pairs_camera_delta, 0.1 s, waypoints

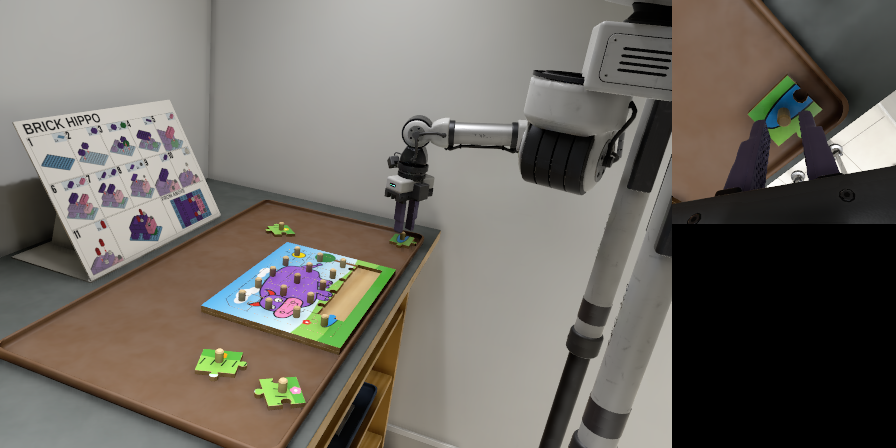R 161 4 1272, -9 93 36, 79 -15 60, 27. Base. Camera 482, 10 -93 -35

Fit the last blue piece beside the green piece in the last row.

position x=-1 y=+18 z=+8 rotation rx=+0.1 ry=+0.0 rz=+0.0 | base forward=-1 left=+0 turn_left=+0.0
